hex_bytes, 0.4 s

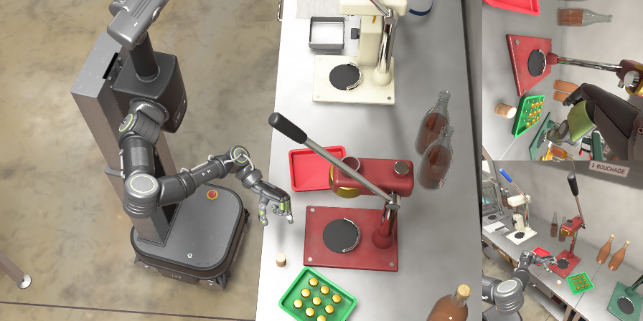R -31 1729 794, 3 62 -79, 100 -5 0, 39, tips 16 12 113, 17 85 113, 6 50 71, -12 46 64, -26 44 58. Camera 1916, -7 86 50, 100 8 0

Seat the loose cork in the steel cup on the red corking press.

A2F813B0A7E97927E387F800800800800800800800800800800800800800800800
